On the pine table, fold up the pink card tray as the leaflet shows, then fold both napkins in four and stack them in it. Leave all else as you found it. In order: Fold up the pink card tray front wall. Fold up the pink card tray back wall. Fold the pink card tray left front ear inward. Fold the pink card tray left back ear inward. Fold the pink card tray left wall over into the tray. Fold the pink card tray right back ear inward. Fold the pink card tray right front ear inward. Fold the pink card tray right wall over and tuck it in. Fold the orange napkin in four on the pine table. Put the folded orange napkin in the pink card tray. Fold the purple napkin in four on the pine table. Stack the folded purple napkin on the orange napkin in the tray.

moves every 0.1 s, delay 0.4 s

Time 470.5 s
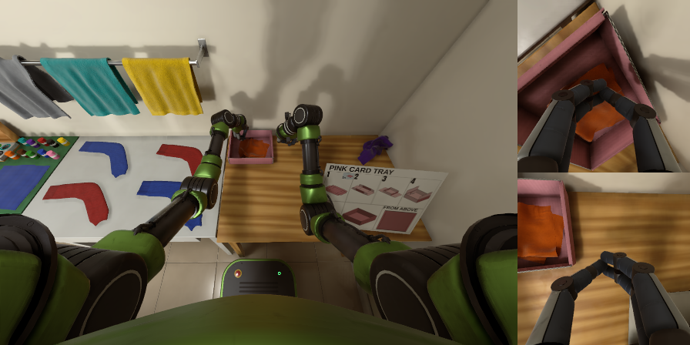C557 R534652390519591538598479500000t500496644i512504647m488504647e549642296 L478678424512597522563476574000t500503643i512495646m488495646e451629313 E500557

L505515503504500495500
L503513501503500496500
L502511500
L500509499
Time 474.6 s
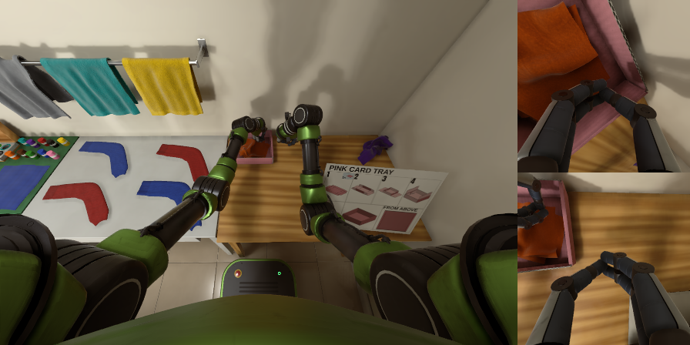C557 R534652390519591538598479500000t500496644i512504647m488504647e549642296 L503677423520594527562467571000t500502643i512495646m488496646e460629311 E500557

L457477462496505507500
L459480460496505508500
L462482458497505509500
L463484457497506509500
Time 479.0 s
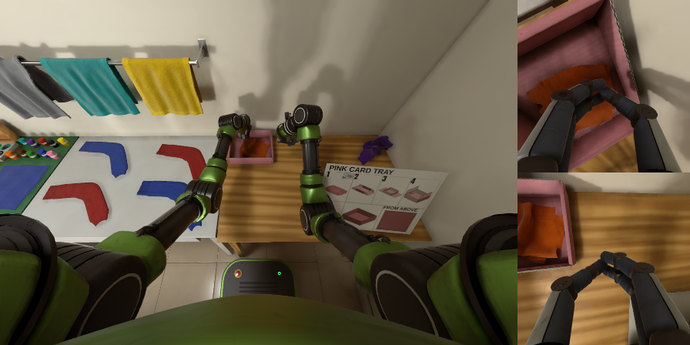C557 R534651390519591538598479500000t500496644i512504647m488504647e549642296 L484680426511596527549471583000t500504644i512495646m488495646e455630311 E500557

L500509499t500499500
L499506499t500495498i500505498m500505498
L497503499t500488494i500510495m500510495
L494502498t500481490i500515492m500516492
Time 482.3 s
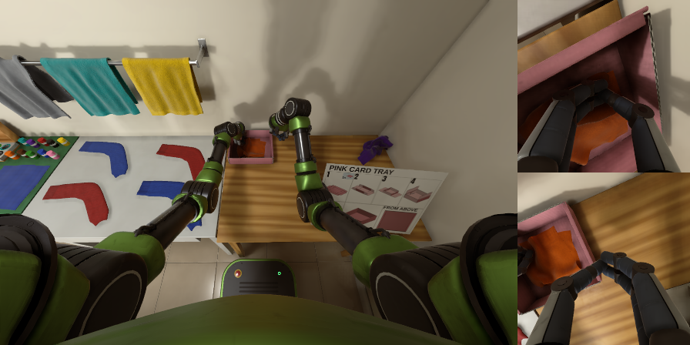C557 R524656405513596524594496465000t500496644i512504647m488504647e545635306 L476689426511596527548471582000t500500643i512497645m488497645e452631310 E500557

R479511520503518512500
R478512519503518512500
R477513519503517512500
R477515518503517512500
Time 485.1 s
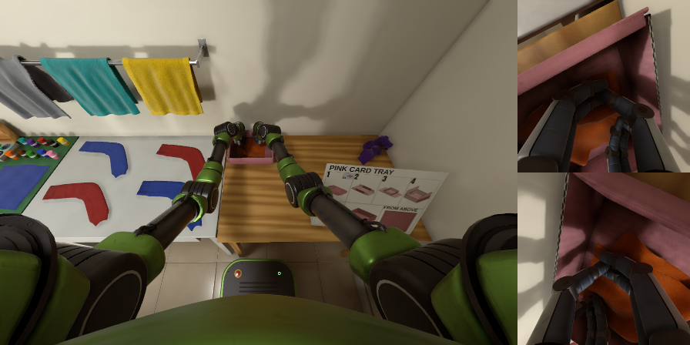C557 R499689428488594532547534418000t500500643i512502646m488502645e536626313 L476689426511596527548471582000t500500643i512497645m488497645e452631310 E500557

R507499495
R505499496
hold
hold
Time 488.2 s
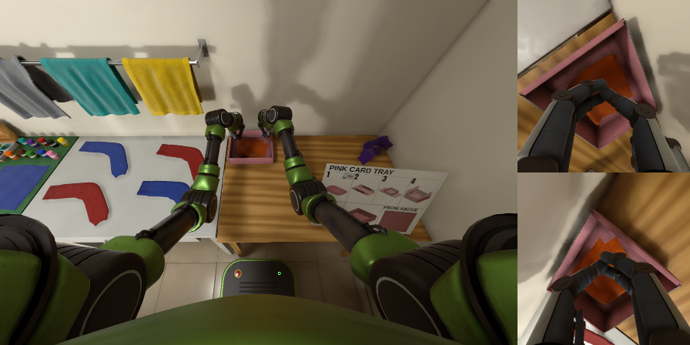C557 R510664418499597525571518432000t500497644i512504646m488505646e541631309 L474665412509597523561476575000t500503644i512495646m488495646e450639301 E500557

R523482473502482486500t500499500 L486490457496508508500t500501500
R523484472503483486500i500499500 L486491458496508507500
R522485473503484487500 L486492460497507507500
R521488473503484488500 L486494461497507507500
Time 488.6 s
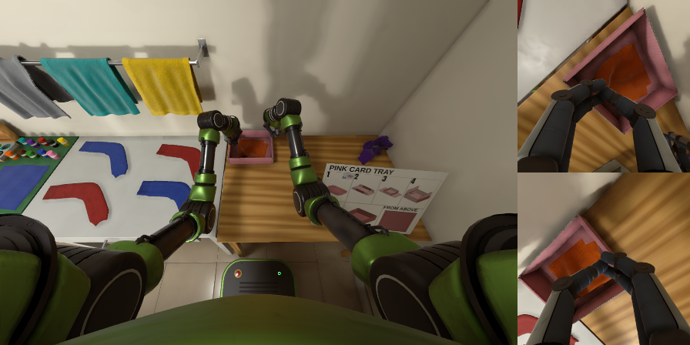C557 R519657410509597523585504447000t500497643i512504646m488505646e544633307 L470660398504598520570483569000t500503644i512495646m488495646e448644294 E500557

R520489475502485489500 L487494463498506507500
R518492476502487490500 L488496465497506506500
R516493478502488491500 L489497469498505505500
R514495481501490492500 L490498473498504504500
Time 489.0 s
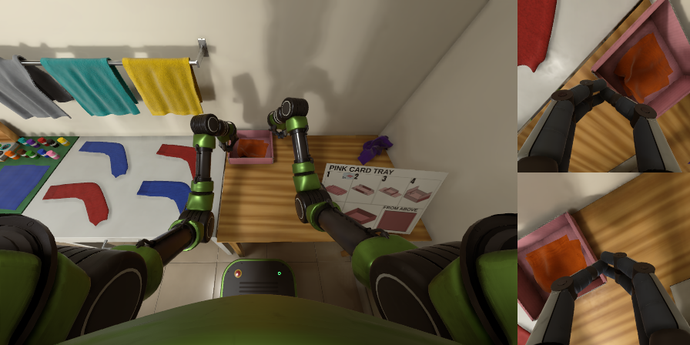C557 R526652402519594529593493464000t500497643i512504646m488505646e545638302 L465658385497598517577491563000t500503643i512495646m488495646e447647288 E500557

R509496487501493494500 L493499481498503503500
R505498492
hold
Rt500499500
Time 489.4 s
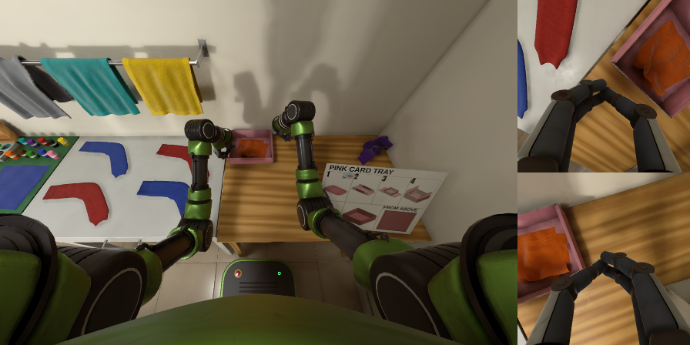C557 R532650395524590535596483478000t500497643i512504646m488505646e547641298 L461656374492598515581498559000t500503643i512495646m488495646e446650283 E500557

R500499499
hold
R500497499 L500498499i500501500
R500494499e500495502 L500494499e500496501
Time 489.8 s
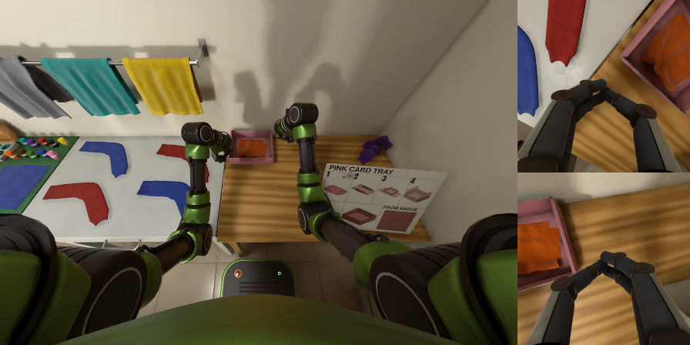C557 R534649393526589537596479483000t500497643i512504646m488505646e547642297 L459656371490599514582500557000t500503643i512495646m488495646e446650282 E500557

R500488499e500489502 L500488499e500489501
R500481499e500481501 L500481499e500482501
R500475499e500475502 L500475499e500476501
R500469499e500471503 L500469499e500472503
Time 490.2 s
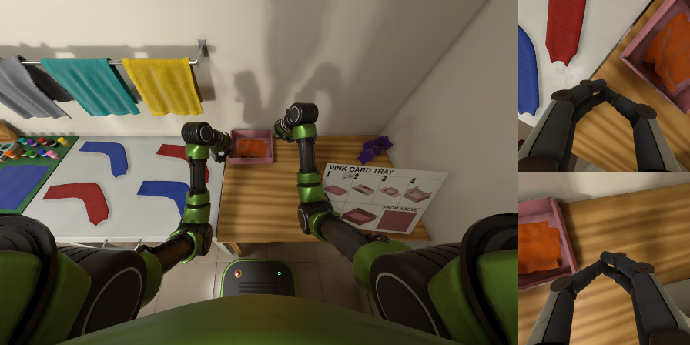C557 R534649393526589537596479483000t500497643i512504646m488505646e547642297 L459656371490599514582500557000t500503643i512495646m488495646e446650282 E500557

R500466499e500469504 L500466499e500470504
R500466499e500469503 L500466499e500470504
R500468499e500470502 L500468499e500470502
R500470499e500470502 L500469499e500471501
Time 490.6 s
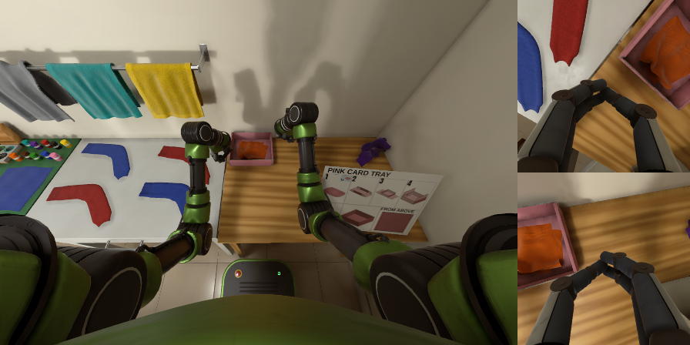C557 R534648393526589537596479483000t500497643i512504646m488505646e547641297 L459655371490599514582500557000t500503643i512495646m488495646e446650282 E500557

R500471499e500471501 L500471499e500471500
R501471499e500471501 L500471499e500471501
R501471499e500471501 L500471499e500471501
R501472499i500500499e500471501 L500472499m500501500e500471500
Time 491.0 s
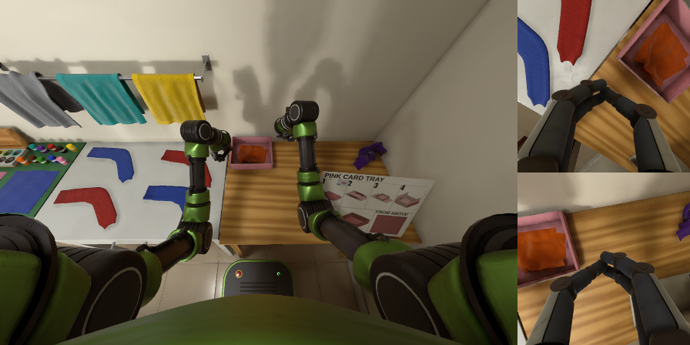C557 R534647393526589537596479483000t500497643i512504646m488505646e547641298 L459654371490599514582500557000t500503643i512495646m488495646e446650283 E500557

R500471499m500499500e500471501 L501471499e500471500
R500471498e500471501 L501471499e500471500
R500470498e500471501 L500470499e500471501
R500471498e500471501 L500471499e500471501
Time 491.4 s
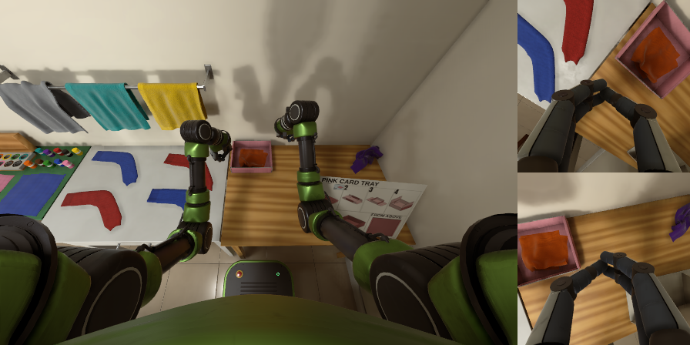C557 R534647393526589537596479483000t500497643i512504646m488505646e547642298 L459654371490599514582500557000t500503643i512495646m488495646e446651283 E500557

R500471499t500499501e500471501 L500470499e500471501
R500471499e500471501 L500471499e500471501
R500472499e500471501 L500472499e500471500
R500471499t500499500e500470501 L500471499e500471500
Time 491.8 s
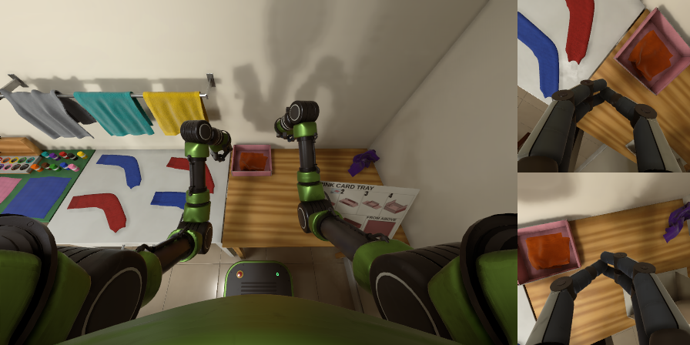C557 R534647393526589537596479483000t500497643i512504646m488504646e547641298 L459654371490599514582500557000t500504643i512496646m488496646e446650283 E500557

R500472499e500470501 L500472499e500471499
R500475499e500471499 L500475499e500472498
R500481499e500476499 L500481499e500477497
R500488498 L500488499
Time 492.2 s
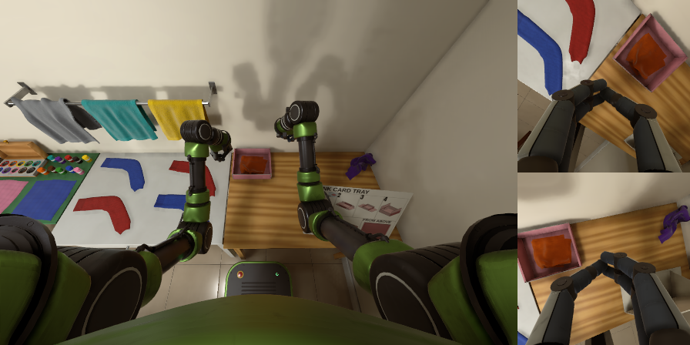C557 R534647393526589537596479482000t500497643i512504646m488504646e547641297 L459654371490599514582500557000t500504643i512496646m488496646e446650283 E500557

Ri500500501
hold
hold
hold
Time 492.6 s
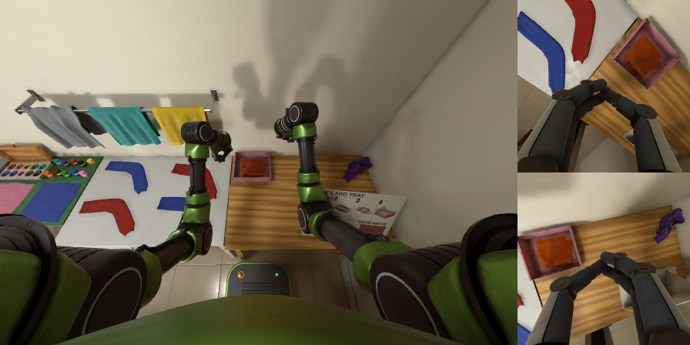C557 R534649393526589537596479482000t500496643i512504646m488504646e547642297 L459656371490599514582500557000t500504643i512496646m488496646e446650282 E500557

B500494500
Li500501500 B500481500
Rm500501500 B500465500
B500455500
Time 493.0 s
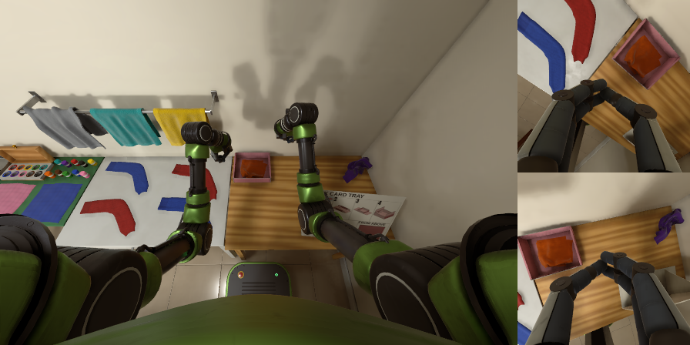C557 R534649393526589537596479483000t500496643i512504647m488504646e547642297 L459656371490599514582500557000t500504643i512496646m488496646e446650282 E500557

R510500499 B500453500
Ri500500499 B500461500
Lt500499501 B500477500
B502490500
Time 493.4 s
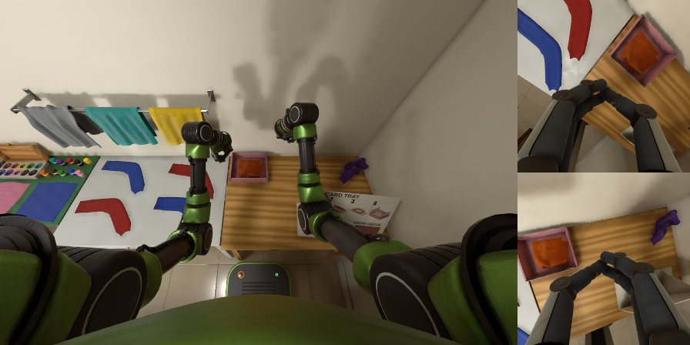C557 R536649393527589537596479482000t500496643i512504647m488504646e551642297 L461656371491599514582500557000t500504643i512496646m488496646e450650282 E500557

L487501498t500499500 B510489500
B521478501
Ri500499500 B530467501
Rm500499500 B533462500
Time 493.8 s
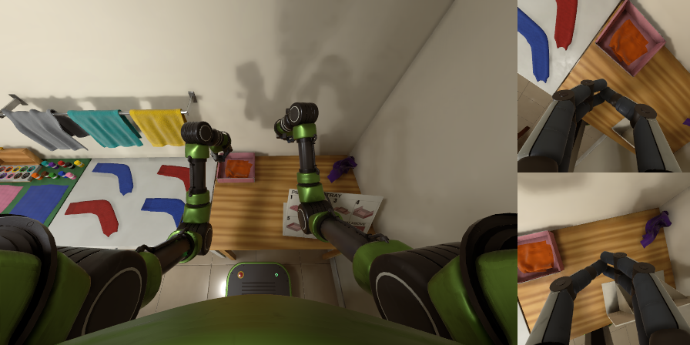C557 R531649393525590537596480483000t500496643i512504646m488504646e542642297 L457655371489598514582501557000t500503644i512496646m488496646e441650282 E500557

B530464499
B521474499
B509488500
hold
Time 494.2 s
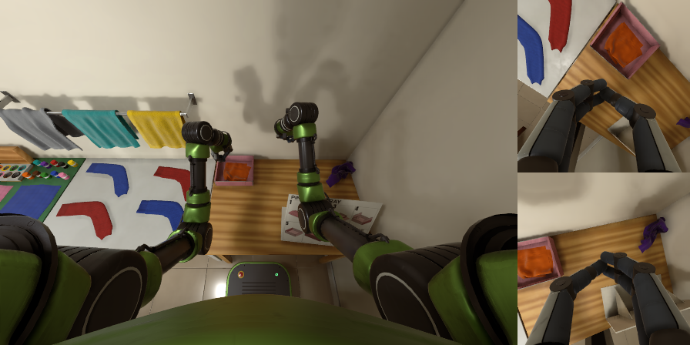C557 R536649393527589537596479482000t500496643i512504646m488504646e551642298 L462656372491599514582500557000t500503644i512495646m488495646e450650283 E500557

hold
hold
hold
L510502507500500501500
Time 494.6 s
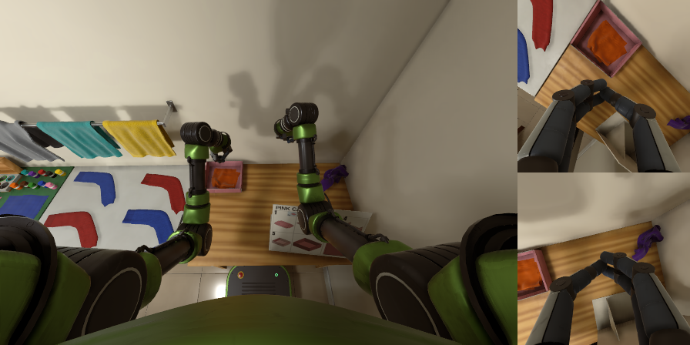C557 R531649391525590537596480483000t500496643i512504646m488504646e543642294 L457656369490599514582501557000t500503644i512495646m488495646e442650278 E500557

L508501504
hold
Lt500501500
hold
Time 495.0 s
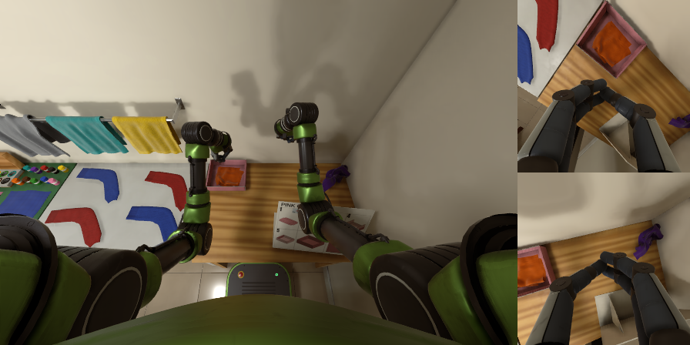C557 R535649393526589537596479482000t500496643i512504646m488504646e548642298 L460656371490599514582500557000t500503644i512495646m488495646e448650283 E500557

hold
hold
hold
hold
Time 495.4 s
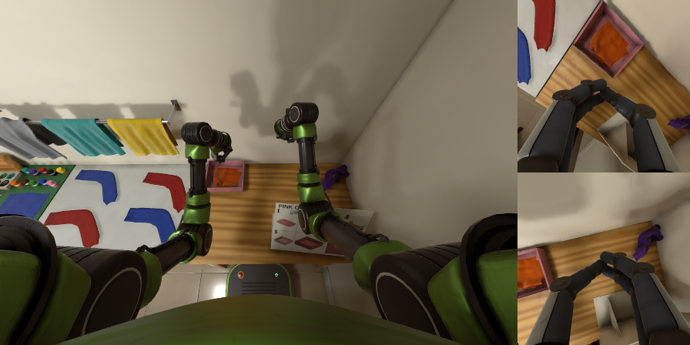C557 R534648392526589537596479482000t500496643i512504646m488504646e547642297 L459656370490598514582500557000t500504644i512496646m488496646e446650281 E500557

R505504497500494497500 L498501496t500499500
R508508495501488493500 L493503492500501500500
R511512493501483490500t500497501i500501500m500502500 L489506489
R512514493501481488500t500493502i500505501m500506501 L487508488500501501500
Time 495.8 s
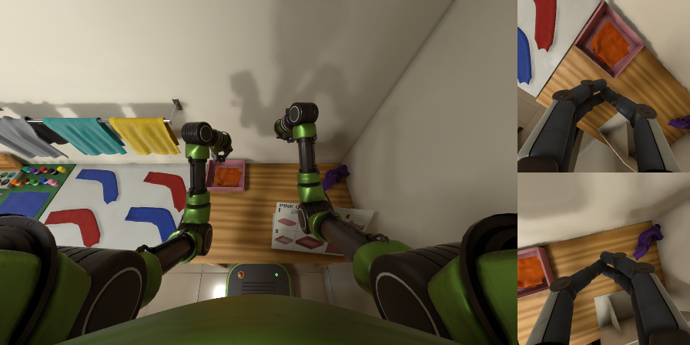C557 R534649393526589537596479483000t500496643i512504646m488504646e547642297 L459656371490598514582500557000t500504644i512496646m488496646e446650281 E500557

R513514494501480488500t500490502i500508501m500508501 L486509488500501501500
R514515495501480488500i500508501m500507501 L485510487499502501500
R514515495501480488500 L485511485499502501500
R514515494501480488500t500497500i500503500m500503500 L484512484499502501500
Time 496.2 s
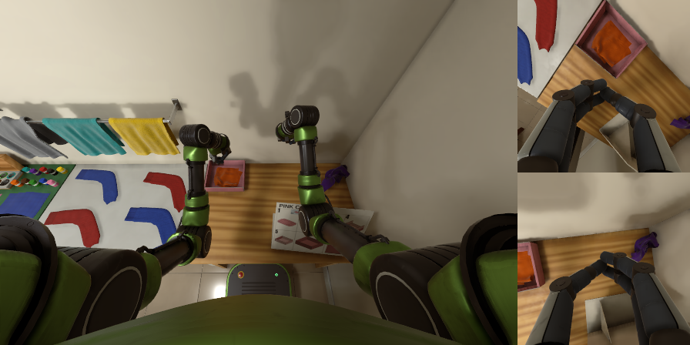C557 R537652392528587541596471497000t500494644i512505646m488505646e548643294 L457658369490598514583500556000t500503644i512496646m488496646e446651279 E500557

R513514494501480488500t500499500 L483513482499502501500
R513514494501480488500i500502500m500502500 L483513481499502501500
R513513494501481488500i500501500 L482514480499502502500
R514514494501481488500t500499501i500502500 L483514480499502502500
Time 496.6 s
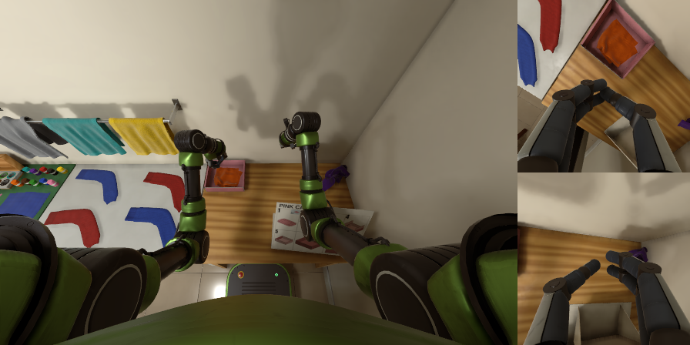C557 R541656391529583548590460514009t500486645i512512647m488512647e549645292 L453661365489598514584501555000t500503644i512496646m488496646e444652276 E500557

R515514494501480489500i500501500 L484515479499502502500
R515514495501480489500m500501500 L484515479499503501500
R514514494500479490500 L485516478
R514514495500479490500t500499500i500501500m500502500 L485515478499502501500
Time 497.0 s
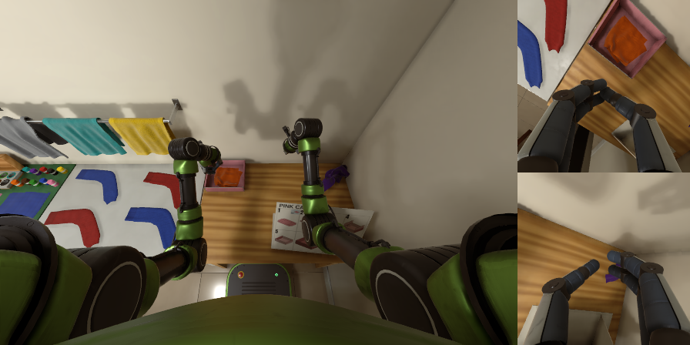C557 R545661389529578556577447534011t500485645i512514647m488514647e551648287 L446666359488598513585503553000t500503644i512496646m488496646e443655268 E500557

R514513495500479491500 L486515477499502500500
R514514494500479491500t500498500i500502500m500502500 L486516477499503499500
R514513494500479491500 L487516476498503498500
R515513494500479490500t500498500i500502500m500502500 L487517476498503498500
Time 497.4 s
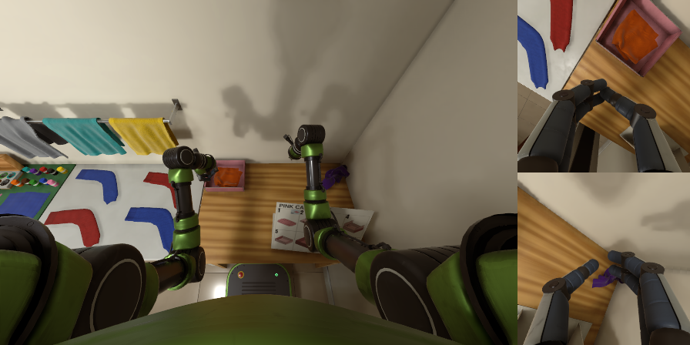C557 R550666388524574563561438550013t500484646i512514647m488514647e552649283 L441671352488598513586505550000t500503644i512496646m488496646e442656261 E500557

R515513495500479490500 L488516476498502498500
R515513495500479490500t500498500i500502500m500502500 L489516476498502498500
R515513495500479491500 L490515476497502497500
R515514495500479491500t500498500i500502500m500502500 L491515477
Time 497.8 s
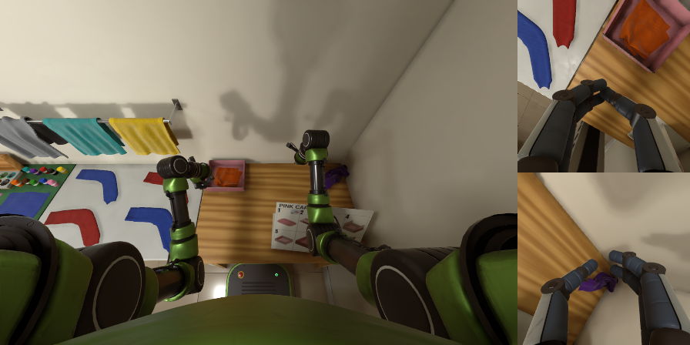C557 R554670387516572567541433562017t500482646i512516647m488516647e554651280 L437676345489599511588504548000t500503644i512496646m488496646e443657254 E500557

R515514495500479491500 L491515477497502497500
R516514496500479491500i500502500m500502500 L491514478498502498500
R516513496498479491500 L493514479498502498500
R516513497497480491500t500498499i500502499m500502499 L493513480498502498500
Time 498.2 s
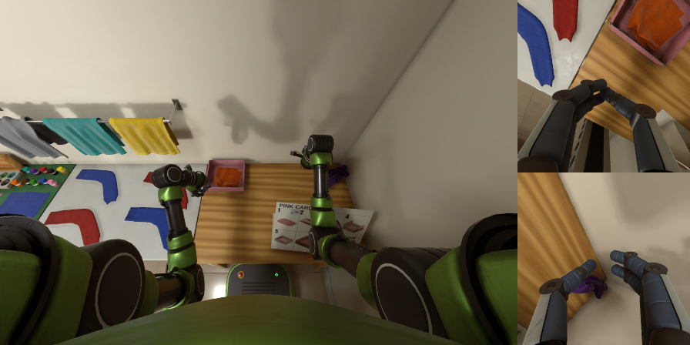C557 R558674386508571570522430568020t500481646i512518647m488518647e555652278 L434681339492599509589503546000t500503644i512496646m488496646e444657249 E500557

R516513497496480491500 L494512481498502498500
R517513497496480491500t500498500i500502500m500502500 L495511482
R517513497495479491500 L496510483499501498500
R518513497495479491500t500498500i500502500m500502500 L497509485499501499500
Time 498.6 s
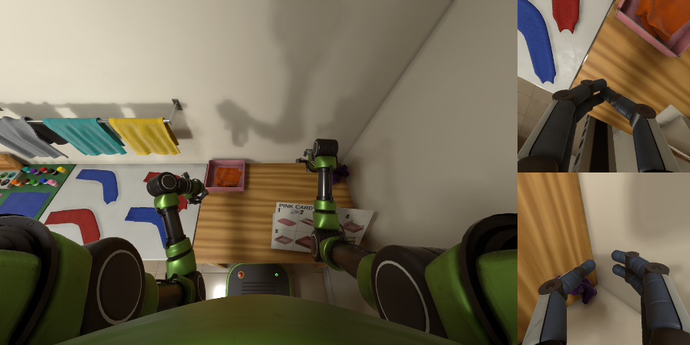C557 R563679385498572570495430572024t500479646i512520647m488520647e557652276 L431686332495600507590501544000t500503644i512496646m488496646e446657243 E500557

R518513497495479491500 L498505490499501499500
R518513497495479491500t500498500i500502500m500502500 L499503494
R517514497495479491500
R518513498496480491500t500498500i500502500m500502500
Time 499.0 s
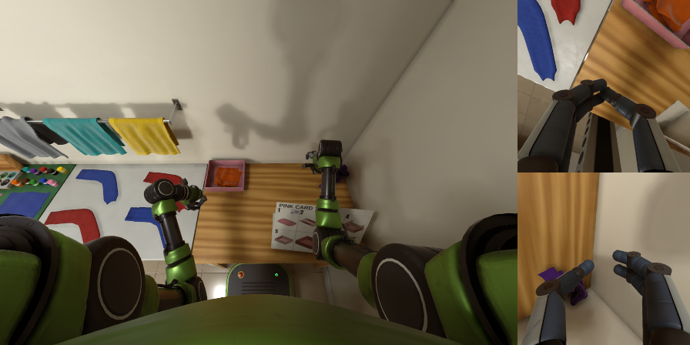C557 R569684384490576564472436571027t500477646i512522647m488522647e559652278 L430689326497600505591500542000t500503644i512496646m488496646e447657239 E500557

R517513498496480491500t500499500
R517513498496480491500t500498500i500502500m500502500
R517513497495479491500t500499500
R516513497495479491500t500498500i500502500m500502500
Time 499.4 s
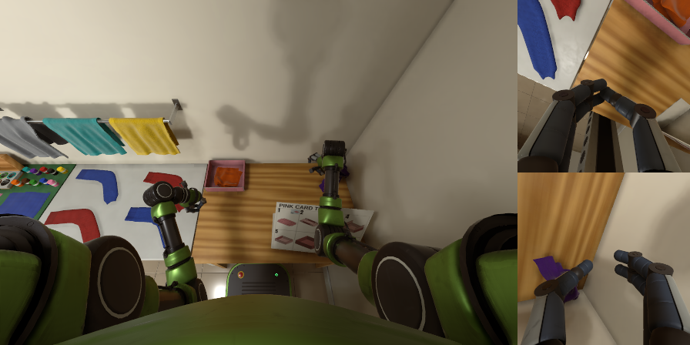C557 R574688384483580557451443566031t500475646i512523647m488523647e560651280 L429690325498600505591500542000t500503644i512496646m488496646e448657238 E500557

R516513498495479491500
R516512498496479491500t500498500i500502500m500502500
R515512498496480491500
R514512498495480491500t500498500i500502500m500502500
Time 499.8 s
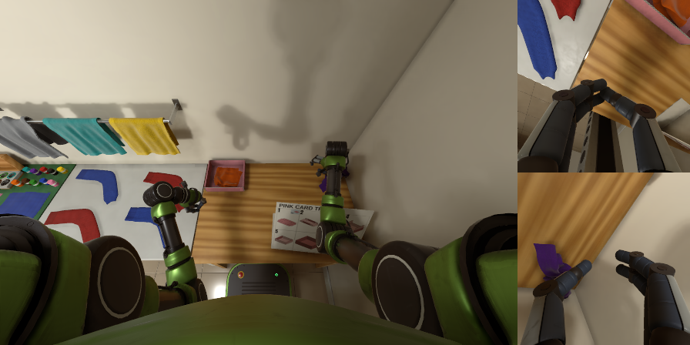C557 R579693383479585549432452555034t500474646i512525647m488525647e562650282 L429690325498600505591500542000t500503644i512496646m488496646e448657238 E500557

R513512498495480491500t500499500m500501500
R513511499495479491500t500498500i500502500m500502500
R513510499495479491500t500499500m500501500 Lt500501500
R513510499495479491500t500498500i500502500m500502500 Lt500501500
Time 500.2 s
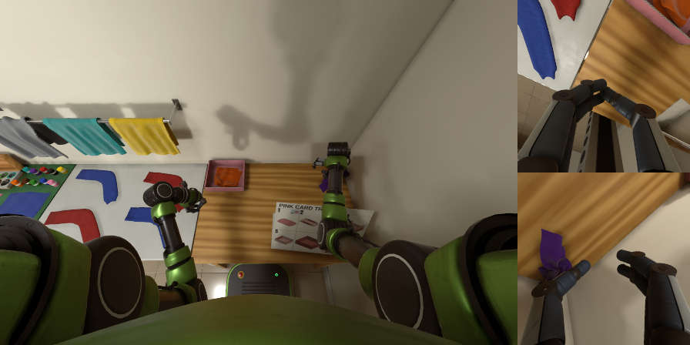C557 R584697382477589539417461539038t500472646i512527647m488527647e563649283 L429690325498600505591500542000t500503644i512496646m488496646e447657238 E500557

R513511498495479491500t500499500 Lt500500499
R512511498496479492500t500498500i500502500m500502500 Lt500499500
R512511498496479492500t500499500
R512511498496479492500t500498500i500502500m500502500
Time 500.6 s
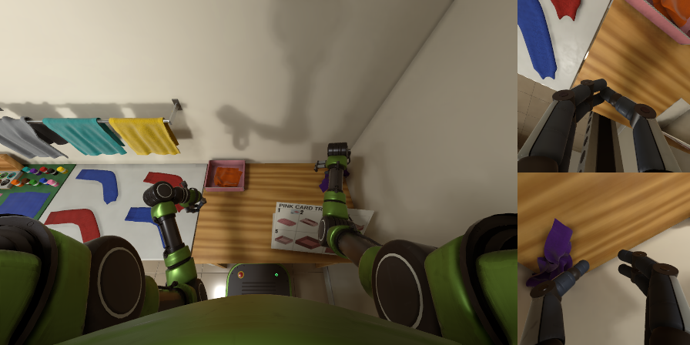C557 R588700382478593530407471523041t500470646i512529647m488528647e564648285 L429690325498600505591500542000t500504644i512496646m488496646e448657238 E500557

R513512498495480491500
R513512499495480491500t500498500i500502500m500502500
R513513499495480491500
R513514499496479491500t500498500i500502500m500502500
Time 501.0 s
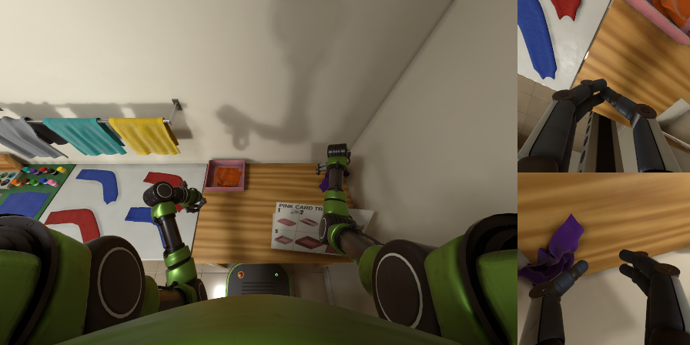C557 R592705382481596519402481499045t500469646i512531647m488530647e565647287 L429690325498600505591500542000t500503644i512496646m488496646e448657238 E500557

R513515498496479492500
R513517498496479492500t500498500i500502500m500502500
R514519498497478493500
R515522498498478494500t500498500i500502500m500502500
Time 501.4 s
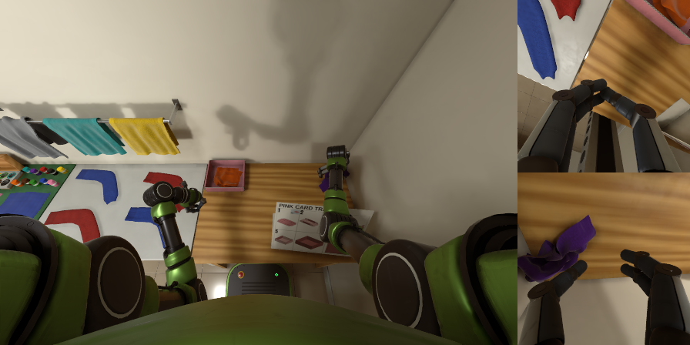C557 R597709381487599510403490478048t500467646i512532647m488532647e565646288 L429690325498600505591500542000t500503644i512496646m488496646e448657238 E500557

R516524498499478495500
R517527498499478495500t500498500i500502500m500502500
R518528498499478495500
R517528498499479495500
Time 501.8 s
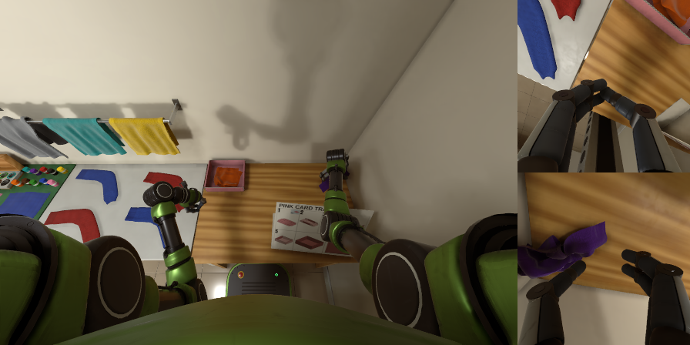C557 R601715381494600503410496456052t500465646i512534647m488534647e566646289 L429690325498600505591500542000t500503644i512496646m488496646e448657238 E500557

R512521498499484497500
R507512498500491498500
R502504499
hold
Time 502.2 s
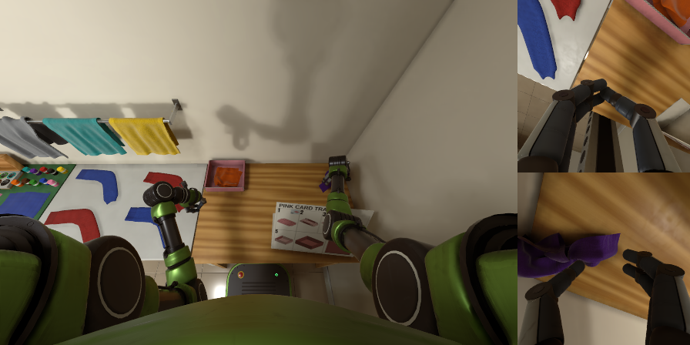C557 R607724381498600500424499436055t500463645i512535647m488535647e569645289 L429690325498600505591500542000t500503644i512496646m488496646e447657238 E500557

hold
hold
hold
hold
